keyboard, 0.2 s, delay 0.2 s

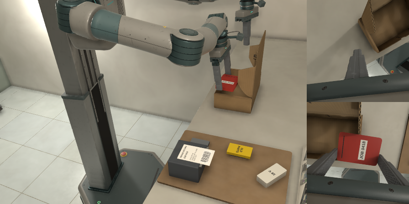R 239 692 1161, 12 99 -5, -48 1 -88, 112. L 400 649 1432, 2 99 -13, -74 -7 -67, 0. Base. Camera 843, -6 55 83, 100 10 0

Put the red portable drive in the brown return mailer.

R> d21 f10 w23 x8
